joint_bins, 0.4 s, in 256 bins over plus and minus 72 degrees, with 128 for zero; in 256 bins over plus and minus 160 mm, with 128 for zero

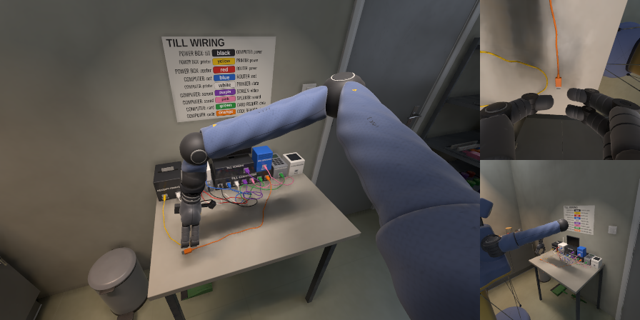R joints 102 27 -109 120 -61 4 2, 619 23 895, -2 21 -98, -100 -1 1, 20, tips 0 -22 158, 15 20 160, -15 20 160. Torso joints 664. Base. Head -17 32. Camera 142 -31 1501, 81 -25 -54, -29 -96 0

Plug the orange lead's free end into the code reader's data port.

127 126 127 126 127 127 126 33 128 128 128 128 128 128 128 128 128 128 128 128 128 128 128
